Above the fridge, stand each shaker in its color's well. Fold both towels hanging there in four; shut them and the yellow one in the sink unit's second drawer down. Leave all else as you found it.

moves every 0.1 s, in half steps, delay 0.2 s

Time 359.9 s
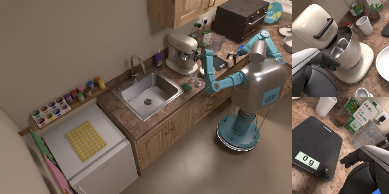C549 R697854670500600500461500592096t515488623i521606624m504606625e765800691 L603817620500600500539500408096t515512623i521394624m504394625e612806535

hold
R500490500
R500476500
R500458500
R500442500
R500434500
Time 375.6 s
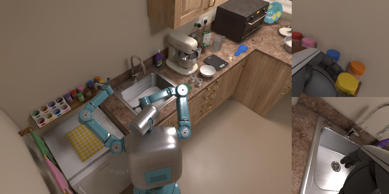C549 R472832512500600500481500598096t515488623i521606624m504606625e546786512 L384816572504555584600500495035t515483624i521433625m504432625e374793466

hold
L501484498
L499464494
L495440482500498500500
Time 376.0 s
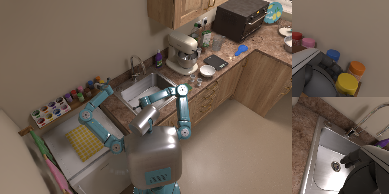C549 R472832512500600500481500598096t515488623i521606624m504606625e546786512 L384815572504555584600500495035t515483625i521433626m504433626e374793466

L487426468500494500500
L480422456500492500500
L472430451500492500500
L458452447500490500500
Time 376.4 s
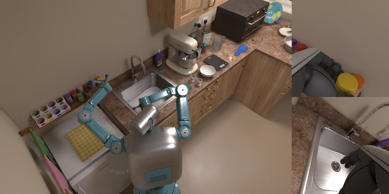C549 R472832512500600500481500598096t515488623i521606624m504606625e546786512 L382802567502555584600500497035t515483625i521433626m504433626e375789463

L446472444500486500500
L437488443500486500500
L431496441500486500500
L429502440500484500500
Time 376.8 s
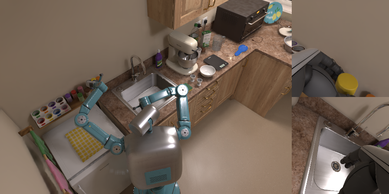C549 R472832512500600500481500598096t515488623i521606624m504606625e546786512 L372793556495555584600500506035t515483625i521433626m504433626e371786455

L429500440500484500500e469528459
L430500443500486500500
L430500443498486499500
L429500440500484500500
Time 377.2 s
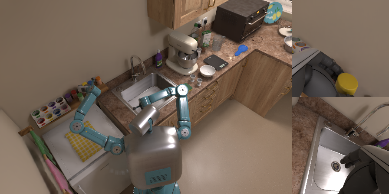C549 R472832512500600500481500598096t515488623i521606624m504606625e546786512 L356793543486554583599500516035t515483625i521433626m504433626e365791445

L429500440500484500500
L428500442500484500500
L430500443500484500500
L430500443500486500500
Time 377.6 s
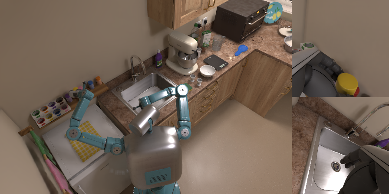C549 R472832512500600500481500598096t515488623i521606624m504606625e546786512 L341793530477555581596500527035t515483625i521433626m504433626e359797436

L431500441500486500500
L429500440500484500500
L428498442500484500500
L430500443500484500500
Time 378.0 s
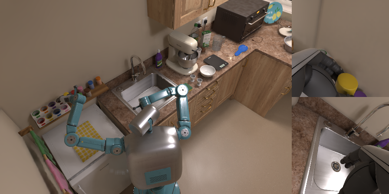C549 R472832512500600500481500598096t515488623i521606624m504606625e546786512 L325793518469554578593500537035t515483625i521433626m504433626e356803428

L430504443499486502500
L428512446499488502500
L426520452500488500500
L425526454500488500500
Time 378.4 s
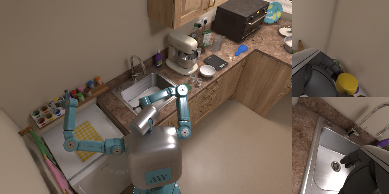C549 R472832512500600500481500598096t515488623i521606624m504606625e546786512 L309794505461555574588500547035t515483625i521433626m504433626e354810423

L427530458500490500500
L440532464500492500500
L455534473502494501500
L476532485
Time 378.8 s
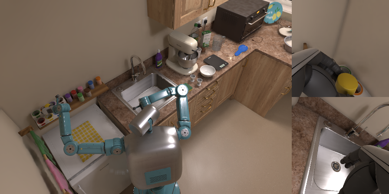C549 R472832512500600500481500598096t515488623i521606624m504606625e546786512 L293800496456555571585500553035t515483625i521433626m504433626e353817420

L492528495500498500500
hold
L502504501
hold
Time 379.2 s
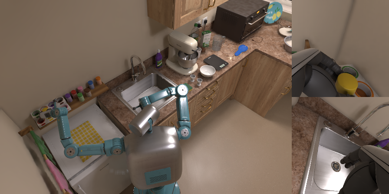C549 R472832512500600500481500598096t515488623i521606624m504606625e546786512 L288806493454555570583500555035t515483625i521433626m504433626e353823418

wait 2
L498500499
L497502498
L497504498i500510497m500506497
L497506498
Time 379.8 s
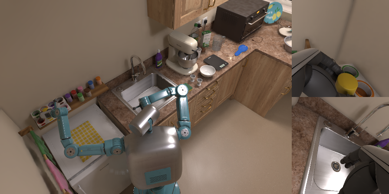C549 R472832512500600500481500598096t515488623i521606624m504606625e546786512 L288806493454555570583500555035t515483625i521433626m504433626e353823418

L498508499
L500510500
L500510500
L500510500
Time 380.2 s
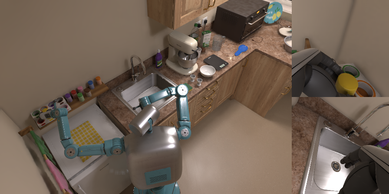C549 R472832512500600500481500598096t515488623i521606624m504606625e546786512 L288807493454555570583500555035t515484625i521434625m504434625e353824418

L500510500
L500510500
L500510500
L500510500
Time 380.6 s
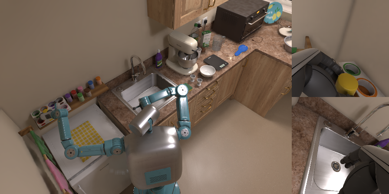C549 R472832512500600500481500598096t515488623i521606624m504606625e546786512 L288810493454555570583500555035t515484625i521434625m504434625e352826417

L500510500
L500510500
L500510500
L500508500
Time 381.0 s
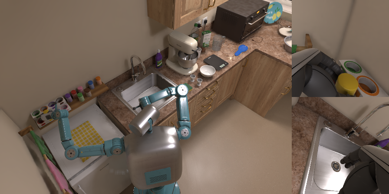C549 R472832512500600500481500598096t515488623i521606624m504606625e546786512 L288812493454555570583500555035t515484625i521434625m504434625e353827417

L500508500
L500510500
L500510500
L500500500
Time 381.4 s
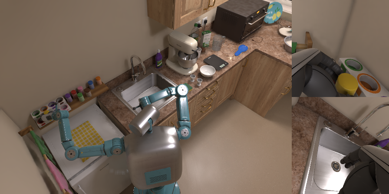C549 R472832512500600500481500598096t515488623i521606624m504606625e546786512 L288814493454555570583500555035t515484625i521434625m504434625e353829416

hold
hold
hold
hold
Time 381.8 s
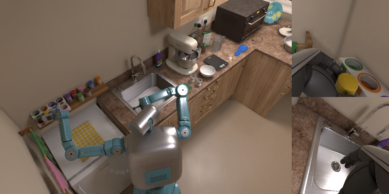C549 R472832512500600500481500598096t515488623i521606624m504606625e546786512 L288814493454555570583500555035t515484625i521434625m504434625e353829416

hold
Lt501486498i499507498m500504499
Lt500494499i500503499m500502499
Lt500501500i501500500m500499500
Lt500501500i500499500
Lt500501500i500498500m500498500
Lt500502500i500498500m500498500
Lt500504500i500495500m500495500
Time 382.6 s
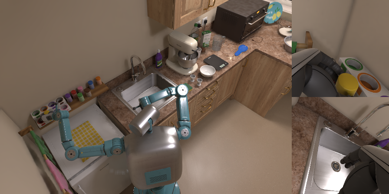C549 R472832512500600500481500598096t515488623i521606624m504606625e546786512 L288814493454555570583500555039t515486625i521433626m504432625e353829416

Lt500507500i500488500m500488500
Lt500503500
Lt500499500
Lt500496500
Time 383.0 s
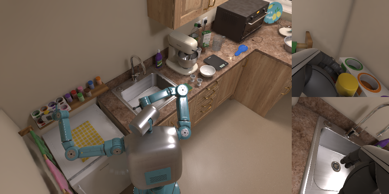C549 R472832512500600500481500598096t515488623i521606624m504606625e546786512 L288814493454555570583500555052t515491625i521424626m504423625e353829416

L502500501
L503500502
L505500503
L505500503
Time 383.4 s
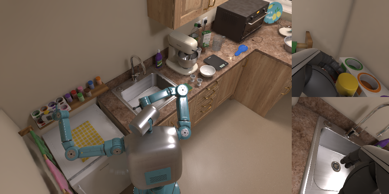C549 R472832512500600500481500598096t515488623i521606624m504606625e546786512 L288814493454555570583500555053t515488625i521420626m504419625e353829416

L503500502
L502500501
hold
hold
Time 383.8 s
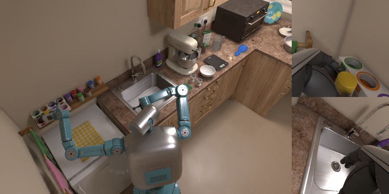C549 R472832512500600500481500598096t515488623i521606624m504606625e546786512 L289814494454555570583500555053t515487625i521420626m504419625e353828416

L507488490
L517474478
L531460467
L542454468
L559462490500502500500
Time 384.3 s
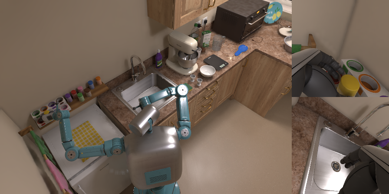C549 R472832512500600500481500598096t515488623i521606624m504606625e546786512 L291811490454555570583500555053t515487625i521420626m504419625e353829416

L571476519500506500500t500501500i500498500m500498500
L573488542500510500500
L570496554500516500500
L567500558498518499500
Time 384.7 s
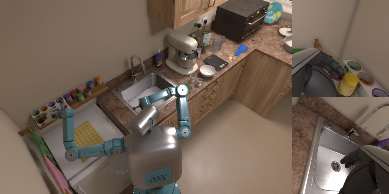C549 R472832512500600500481500598096t515488623i521606624m504606625e546786512 L304803490456554571585500553054t515488625i522419626m504418625e353828416

L567500558498518499500
L567500558500518500500
L566500559500518500500
L566500559500518500500
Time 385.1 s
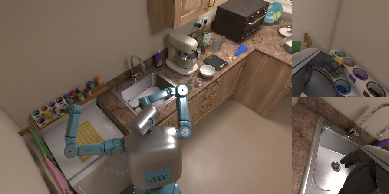C549 R472832512500600500481500598096t515488623i521606624m504606625e546786512 L320803503465555576591500542056t515488625i522418626m504418625e353821418

L568500561500520500500
L566502559500520500500
L563504557500518500500e508466529
L552514555
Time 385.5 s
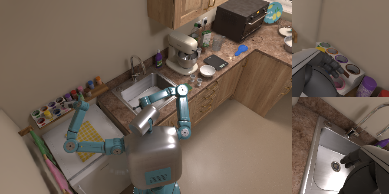C549 R472832512500600500481500598096t515488623i521606624m504606625e546786512 L334803516475555580596501530056t515488625i522418625m504418625e354812422

L540522549
L526520538
L516516527
L506514520
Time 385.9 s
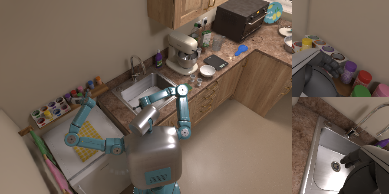C549 R472832512500600500481500598096t515488623i521606624m504606625e546786512 L345807527480555581597501524056t515488625i522418626m504418625e356805428

L499516521
L494516520
L494518520
L494516520
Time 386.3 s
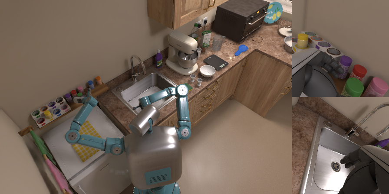C549 R472832512500600500481500598096t515488623i521606624m504606625e546786512 L346810532480555581597501524056t515488625i522418625m504418625e357802432

L493518522
L495518523
L495516518
L498508511
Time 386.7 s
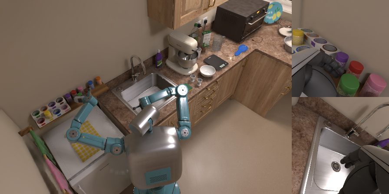C549 R472832512500600500481500598096t515488623i521606624m504606625e546786512 L345814536480555581597501524056t515488625i522418625m504418625e357801435

L500504504
hold
hold
Lt500497500i500503500m500502501
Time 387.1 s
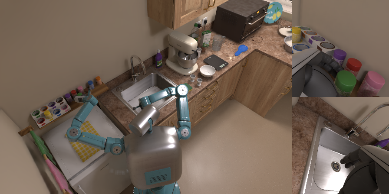C549 R472832512500600500481500598096t515488623i521606624m504606625e546786512 L345816538480555581597501524056t515488625i522418626m504418625e358801437

Lt500495500i500505500m500505501
Lm500505500
Lt500495500i500505500m500506500
Lt500496500i500505500m500506500
Lt500496500i500505500m500505500
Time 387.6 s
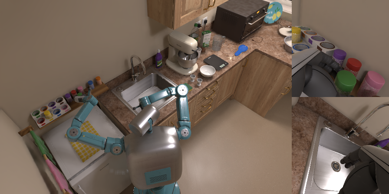C549 R472832512500600500481500598096t515488623i521606624m504606625e546786512 L345816538480555581597501524047t515484625i521422626m504422626e358801437

Lt500495500i500505500m500506500
Lt500495500i500506500m500506500
Lt500498499i500502499m500501499
Lt500492498i499504499m500502499
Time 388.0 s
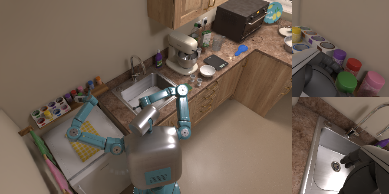C549 R472832512500600500481500598096t515488623i521606624m504606625e546786512 L345816538480555581597501524038t516480625i522428626m504428626e358801437

Lt500486497i499506498m500503498
Lt501485497i499508498
Lm500505498
hold
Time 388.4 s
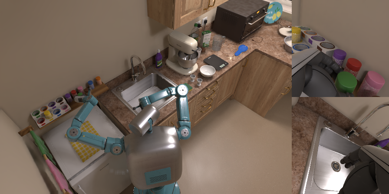C549 R472832512500600500481500598096t515488623i521606624m504606625e546786512 L345816538480555581597501524036t515479624i521429625m504428625e358801437

hold
L501484498m501505499
L500464496
L498440489
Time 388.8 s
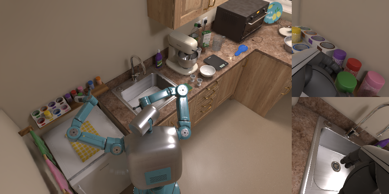C549 R472832512500600500481500598096t515488623i521606624m504606625e546786512 L345815538480555581597501524035t515479624i521429625m504429625e358801437

L492426483500496500500
L486420477500494500500
L481426474500492500500
L464446467500492500500
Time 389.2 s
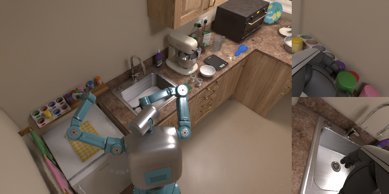C549 R472832512500600500481500598096t515488623i521606624m504606625e546786512 L343802536478555581597501525035t515479624i521429625m504429625e359797436

L447468464500492500500
L433488459500492500500
L430498457500490500500
L428500456502490501500
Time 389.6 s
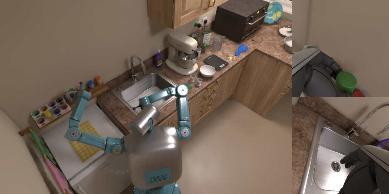C549 R472832512500600500481500598096t515488623i521606624m504606625e546786512 L334792528474555579595500531035t515479624i521429625m504429625e360795433

L428500456502490501500
L427500455500492500500
L426500457500492500500
L427500458500490500500
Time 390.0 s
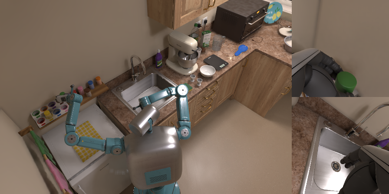C549 R472832512500600500481500598096t515488623i521606624m504606625e546786512 L319792519469554578593500537035t515479624i521429625m504429625e357801428

L428500456500490500500
L428500456500492500500
L428500456500490500500
L428498456502490501500
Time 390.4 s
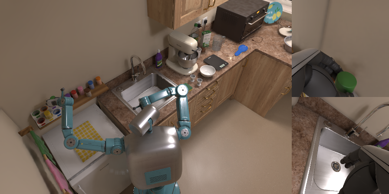C549 R472832512500600500481500598096t515488623i521606624m504606625e546786512 L302792510464555576590500543035t515479624i521429625m504429625e355805424

L427500458502490501500
L427500458500490500500
L427500458499492502500e498502506
L426500467499492502500e502494516
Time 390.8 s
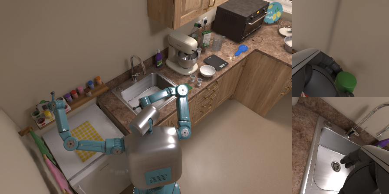C549 R472832512500600500481500598096t515488623i521606624m504606625e546786512 L286792501459554573587499549035t515479624i521429625m504429625e355807423

L424504477500492500500
L435508494500492500500
L448514502502494501500
L469518504
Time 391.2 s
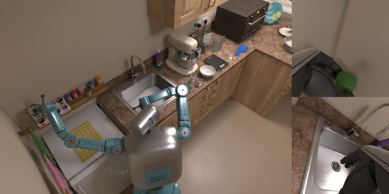C549 R472832512500600500481500598096t515488623i521606624m504606625e546786512 L270793494456555571585500553035t515479624i521429625m504429625e356805426

L487518501
L497512501
hold
L502500501
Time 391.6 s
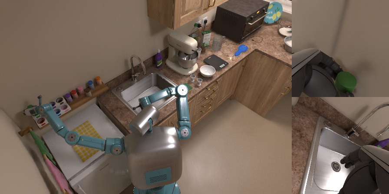C549 R472832512500600500481500598096t515488623i521606624m504606625e546786512 L264797495454554570583500555035t515479624i521429625m504429625e356804431

hold
hold
L503500502
L504502505
L504504505
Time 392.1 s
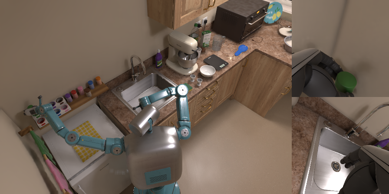C549 R472832512500600500481500598096t515488623i521606624m504606625e546786512 L264797495454554570583500555035t515479624i521429625m504429625e356804431

L503506502
L502508501
L500510500
L500510500
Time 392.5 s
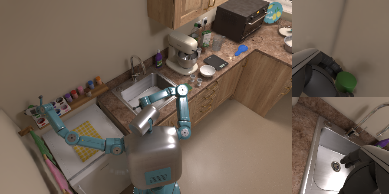C549 R472832512500600500481500598096t515488623i521606624m504606625e546786512 L265798496454554570583500555035t515479624i521429625m504429625e356805430

L500510500
L500508500
L500508500
L501510498
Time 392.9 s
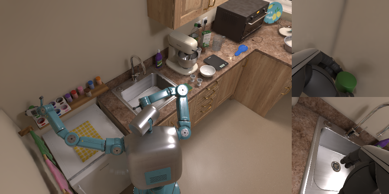C549 R472832512500600500481500598096t515488623i521606624m504606625e546786512 L265800496454554570583500555035t515479624i521429625m504429625e355806429

L501510498
L500510500
L502508501
L502508501
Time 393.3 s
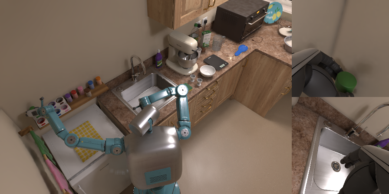C549 R472832512500600500481500598096t515488623i521606624m504606625e546786512 L265802496454554570583500555035t515479624i521429625m504429625e355808428

L500508500
L498510499
L500510500
L500510500
